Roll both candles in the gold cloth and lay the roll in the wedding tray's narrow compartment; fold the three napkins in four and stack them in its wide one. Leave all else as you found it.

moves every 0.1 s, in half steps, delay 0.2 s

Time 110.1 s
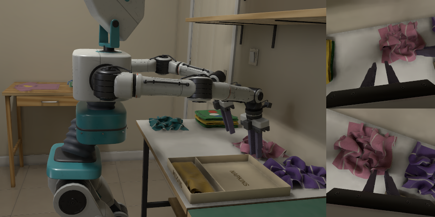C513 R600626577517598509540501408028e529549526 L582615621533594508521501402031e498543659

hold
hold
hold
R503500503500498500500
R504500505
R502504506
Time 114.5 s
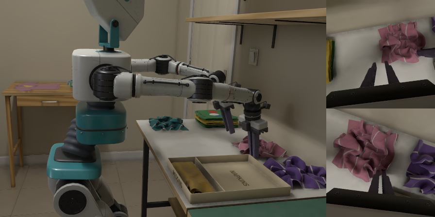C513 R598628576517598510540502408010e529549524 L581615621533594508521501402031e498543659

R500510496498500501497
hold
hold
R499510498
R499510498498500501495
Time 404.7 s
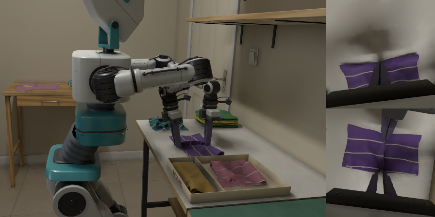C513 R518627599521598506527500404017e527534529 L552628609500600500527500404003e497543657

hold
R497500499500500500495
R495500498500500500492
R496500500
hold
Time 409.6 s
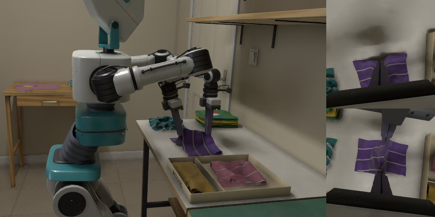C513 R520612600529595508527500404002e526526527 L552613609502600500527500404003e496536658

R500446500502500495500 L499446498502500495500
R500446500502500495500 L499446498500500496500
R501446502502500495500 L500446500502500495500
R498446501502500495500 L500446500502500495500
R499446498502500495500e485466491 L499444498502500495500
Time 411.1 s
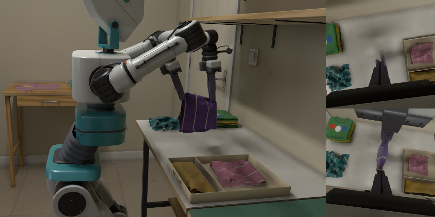C513 R520572594539591509522500402002e517505517 L553573602514599503522500402003e492515653

hold
hold
hold
hold
hold
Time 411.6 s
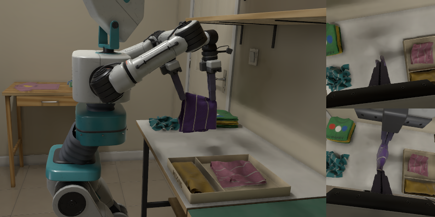C513 R521572594540591509522500402002e517504517 L553573602514599503522500402003e492515653

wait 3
B501500494
B502500483
L499500498 B503500470
R501500497 L500500496 B505500457
R501500497500502500500 B506500446
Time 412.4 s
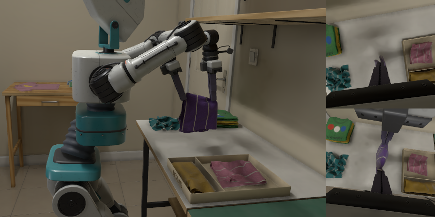C513 R522572592540591508519500402002e516504513 L555573598514599502519500402003e496515650

B507499438
L499500498500502500500 B507499431
L499500498 B508500427
B508500425
R500500500 B508499426
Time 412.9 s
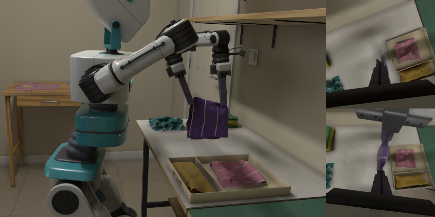C513 R528572572540591499498500400002e507504498 L561573572514599500499500400003e513515636

B508499429
B508500434
B506500441
B505500451
B504500462
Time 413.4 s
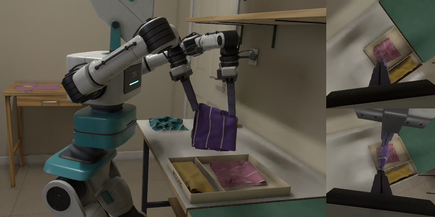C513 R529572543539591488469500405002e486504477 L561573532513599496469500405003e535515606

R501500502 L501500502 B503500475
B501500488
R500500504 L502500504
R499500503
hold
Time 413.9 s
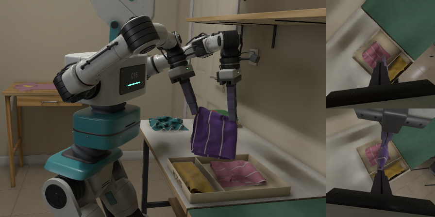C513 R528572532537591484459500409002e479504472 L558573519513599494459500409003e539515597

hold
hold
hold
hold
hold
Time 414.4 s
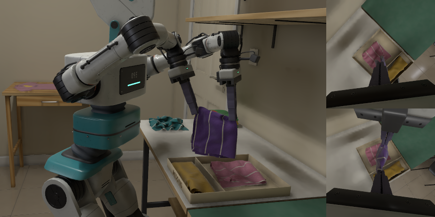C513 R528572533537591484459500409002e479504473 L558573520513599494460500409003e539515597

hold
hold
hold
hold
hold
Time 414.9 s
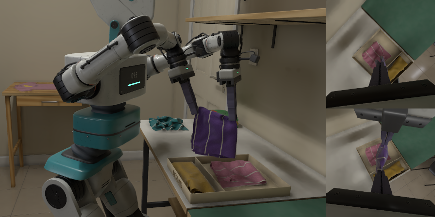C513 R528572533537591484459500409002e479504473 L558573520513599494459500409003e539515597

hold
hold
hold
hold
hold
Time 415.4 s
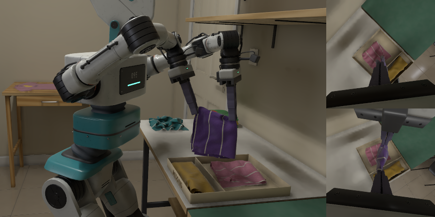C513 R528572533537591484459500409002e479504473 L558573520513599494459500409003e539515597

hold
hold
hold
hold
hold
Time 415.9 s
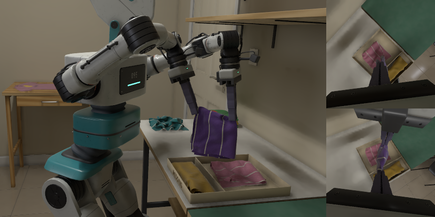C513 R528572533537591484459500409002e479504473 L558573520513599494459500409003e539515597

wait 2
R508500488494492501500 L509500496494492501500
R517502475486486502500 L521502493486486502500
R522502471484484503500 L525502491482484503500
R520502472481482502500 L525502491482482503500
R519502472481482502500 L525502491483482501500
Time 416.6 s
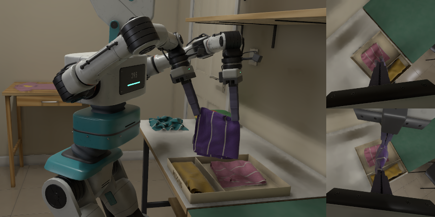C513 R531573529537590480467492406002e480505472 L562573518512598487467491406003e541517601

R520500472483482501500 L525500491483482501500
R520500472483482501500 L525500491484482503500
R520500472483482501500 L525502491484482503500
R520502472484484503500 L525502491483482501500
R520502472482484503500 L525500491483484501500
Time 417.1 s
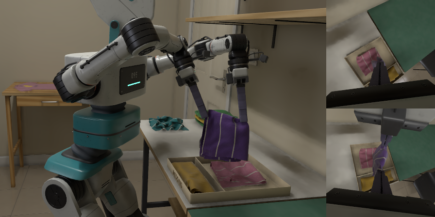C513 R535573522540587472483478404002e480505472 L568574516513596475483478404003e542519605

R521500473481482502500 L525500491484484503500
R523500473483482501500 L526502491482482503500
R527506467484480498500 L529506487482480499500e503506518
R531512460483478496500 L530510485483478496500e503502512
R534514457482478495500 L531512482482478495500
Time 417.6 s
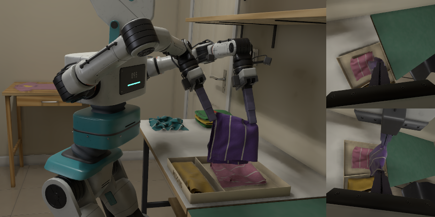C513 R542573514544583465499462407002e479506471 L575574514517591462499462408003e544522611

R536514458484478494500 L534514483482476495500
R535514461485476496500 L534516483483476496500
R533514462485478496500 L531516482486480497500
R528518470489488500500 L527520486491490500500
R521526484495500504500 L521524489494498502500
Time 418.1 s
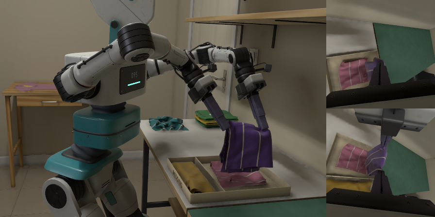C513 R551577503555576464516448416002e477509465 L584578509529584454517448416003e545525613

R520528491498504505500 L520528491497502503500
R517526493500504504500 L516526491498504505500
R510516493499502503500 L510516493
L504506498
hold
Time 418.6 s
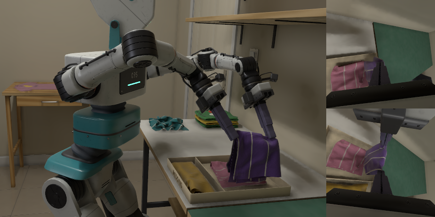C513 R557584499552576462519446418002e480513465 L589584506527583451519445418003e547530611

hold
hold
hold
hold
hold
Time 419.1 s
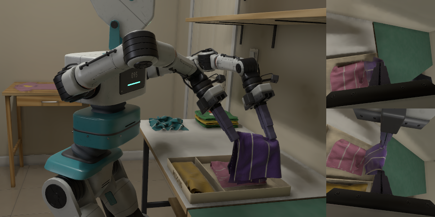C513 R557584499552576461519445419002e480513465 L589585506527583451519445418003e547531611

hold
hold
hold
hold
hold
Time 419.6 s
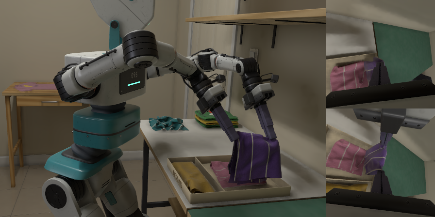C513 R557584499552576461519445418002e480513465 L589585506527583451519445418003e547531611

hold
hold
hold
R498508505501502502500 L499508503500502504500
R497518508500502504500 L499516507499504507500
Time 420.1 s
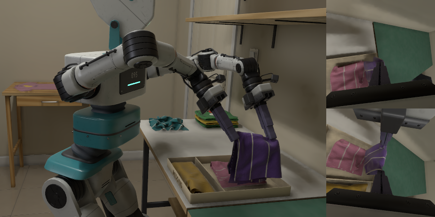C513 R557584499552576461519445418002e480513465 L589585506527583451519445418003e547531611

R497522508499504507500 L498520510499504507500
R498520510 L496520511499504507500
R496516517500502504500 L494516516500504504500
R495512524 L495512524500502504500e500500526
R493508529499502503500 L495510528500502504500
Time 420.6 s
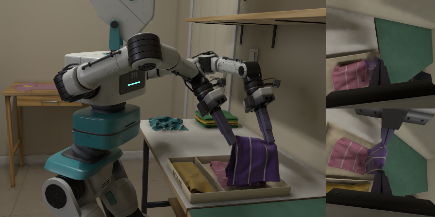C513 R556589501548578460519446418002e484515468 L588589509521584450519446418003e548535613

R493508529499502503500 L493508529
R493508529499502503500 L493508529499502503500
R492510527499502503500 L492510527499502503500
R493512525 L493512525499502503500
R494514522 L494514522
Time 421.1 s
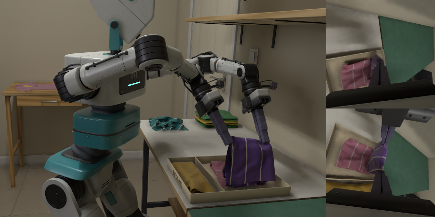C513 R554591509545579458519446418002e488516475 L587592517518584448519446418003e548536622

R496514521498500501500 L494514522
R494514522 L494514522498500501500
R494516522498502501500 L497514523
R496514521498502501500 L496514521498502501500
R497508512 L497508512
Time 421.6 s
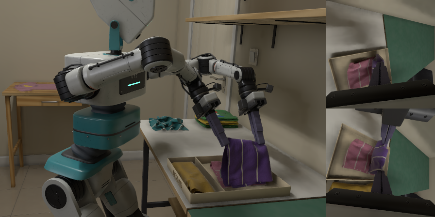C513 R552595515544579457519445419002e491518481 L585596523517583447519445419003e547538629

R498502505
hold
L500500500
hold
hold
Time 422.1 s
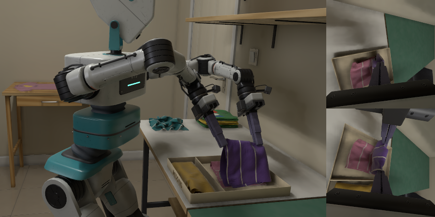C513 R552596517544578456519444419002e492518483 L585597524516583447519445419003e547539631

hold
L501502502
hold
L500500500
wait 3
Re505520491
Re507532486
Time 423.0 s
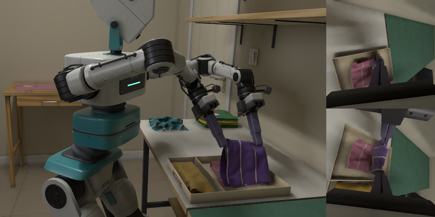C513 R552596517544578456518444419002e492518482 L585597525516583447519445419003e547539631

R501506502e508530494 L500504504498500501500
R497514514496500502500e512522512 L496514515
R493522525e516520526 L493522525496500502500
R492526527496500500500 L494526527496500502500
R494526527496500500500 L493526525496502502500
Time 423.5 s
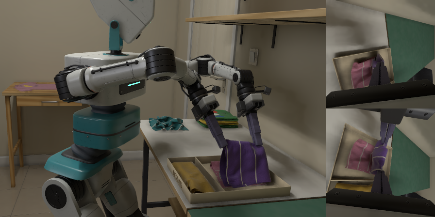C513 R552597518543578456519444419002e494524482 L584598526516583446519444419003e547539633

R494526527496500502500 L491526526496502502500
R492526527496500502500 L492524527496500500500
R493526525 L492526527496500500500
R493526525498502501500 L493526525496500502500
R493524525498502501500 L495526524496502502500e491506524
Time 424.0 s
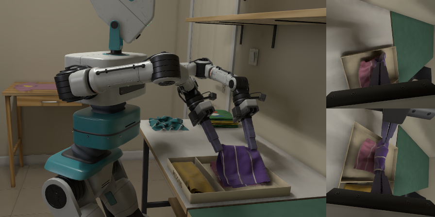C513 R550605526543577452519441422002e498529490 L582605533515581443519441421003e545544641

R493524525496500500500 L495526524e493508525
R493526525496500500500 L492524523498500501500e489512524
R494526522 L492524523498500501500e491510524
R495522519 L494524520
R496518517 L496520517
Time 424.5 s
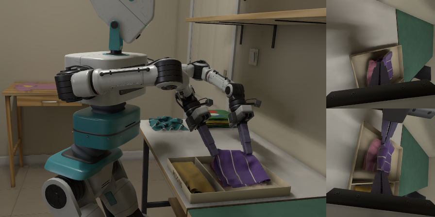C513 R548611532542575450518439423002e500534499 L581612540514579441518439423003e543547649

R495516518 L496518517
R496516515 L497514514
L499508507
hold
hold
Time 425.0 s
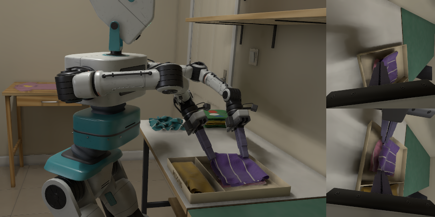C513 R547617537542575449518438423002e501538504 L579617545514579440518438423003e541549653

hold
R499500503498500501510 L499500503500500500510
R500500504498502501512 L498500505498500501511
R499500507 L499500507
R498498510500500500515e502514499 L499498507499500498509
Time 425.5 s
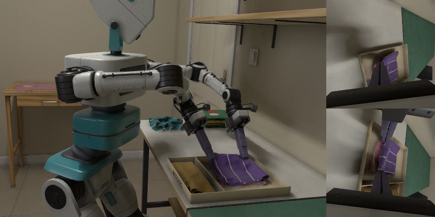C513 R547617538542575449518438424002e501538505 L579618545514579440518439423003e540549653

R496488515e502522495 L495488513502500499500
R493480518502500499500e502520499 L491480519
R495484513e501520497 L494484516
Re501530493
R500498500500500500503e503534492 L500498500500500500503
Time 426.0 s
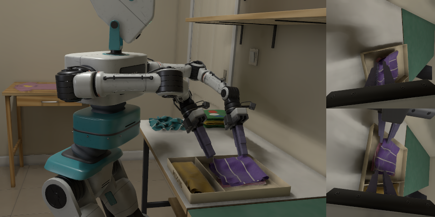C513 R546615541541576449518439423017e501541505 L578616548514579440518439423017e539548656

R497490508e501520502 L496490506
R495478518503500501505e501502508 L493476518503500501505
R495468518507500501500e499478498 L495468518509500500500e496490511
R497466508514500503505e497460484 L497464508514502503505e510482487
R499464503517500504500e495452474 L499464503518500505500e515470474
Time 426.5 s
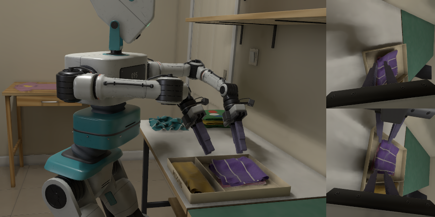C513 R545611543541576450518440422025e502547505 L577612551514579441519439423025e537546659

R500464504517500504500e493450475 L499464503518500505500
R500476504512500503500e495468483 L500478504512500503500
R499490503 L501492502
L500500500
hold
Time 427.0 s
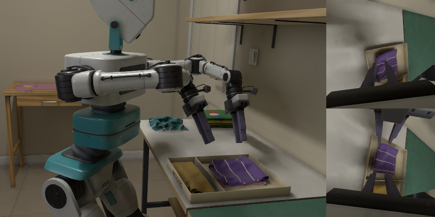C513 R544603545539583461520451415030e501536499 L577603553511587452520451415030e540541654

hold
hold
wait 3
R500500500509512500500 L508500518507510497500
R498500501518522501500 L515498539515520495500
R498500501520526502500 L518498547519524494500
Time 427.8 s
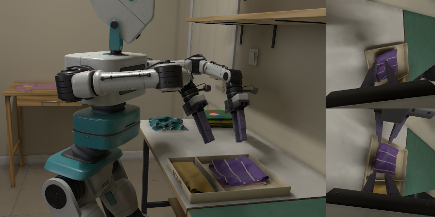C513 R544602545539584461520451415030e500536499 L577603553511587452520451415030e540541654

R498500501520526502500 L518498547519524494500
R500500500520526500500 L520498546517524495500
R501498502520524500503 L520498546517524495503
R499498503520524500500 L519498548519524494500
R498498501520526502500 L517496545519524494500e500484496
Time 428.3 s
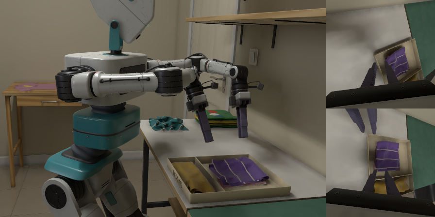C513 R544602545530590469499468405030e500538495 L581603564507593464499464407030e540539654

R498500501517528504500 L513498529515524495500
R500500500513528505500 L507500512512526497500
R501502502513528505500 L504502505510528498500
R501502502513528505500 L504500505510530498500
R500500500511530506500e499500498 L504500505510530498500
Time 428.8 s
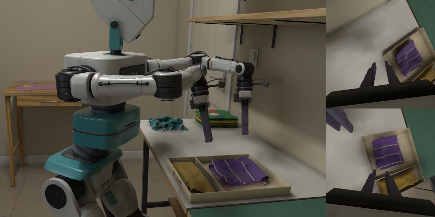C513 R544602546520596478473484405033e500541492 L585602574504597478473480406033e541537650

R500500500511530506500 L504502505510528498500
R501500502512528503500 L504502505510528498500
R501500502512528503500 L504500505512528497500
R501500502513530505500 L506500504512528497500
R500500500511530506500 L504500505511528500500
